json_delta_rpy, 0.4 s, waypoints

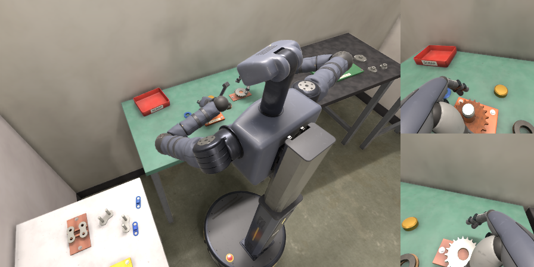R 505 -339 74, 14 49 -86, 96 -28 0, 96, tips 15 -9 124, 24 103 125, 6 103 126, -10 40 66, -21 39 60. L 478 -86 84, 23 -46 -85, -89 -45 0, 93, tips 15 7 125, 24 -101 126, 6 -101 125, -9 -40 66, -21 -39 60. Base. Camera -281 502 1031, 52 -35 -78, -58 -81 -3

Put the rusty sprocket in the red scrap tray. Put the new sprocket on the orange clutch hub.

{"right": {"position": {"x": 0.1, "y": 0.3, "z": -38.9}, "grip": 0.97, "thumb": {"thumb_x": 0.0, "thumb_y": 1.8, "thumb_z": 0.9}, "index": {"index_x": 0.0, "index_y": -1.9, "index_z": 0.9}, "middle": {"middle_x": 0.0, "middle_y": -1.9, "middle_z": 0.0}, "ring": {"ring_x": -0.3, "ring_y": -0.1, "ring_z": -1.7}, "little": {"little_x": 0.8, "little_y": -0.2, "little_z": -0.9}}, "left": {"position": {"x": -0.4, "y": 0.9, "z": -27.1}, "grip": 0.89, "thumb": {"thumb_x": 0.0, "thumb_y": -3.0, "thumb_z": 0.0}, "index": {"index_x": 0.0, "index_y": 4.0, "index_z": 0.0}, "middle": {"middle_x": 0.0, "middle_y": 5.0, "middle_z": 0.0}, "ring": {"ring_x": 0.0, "ring_y": 0.5, "ring_z": -0.8}, "little": {"little_x": 0.2, "little_y": 0.0, "little_z": 0.1}}, "base": {"forward": -0.3, "left": 0.0, "turn_left": 0.0}}
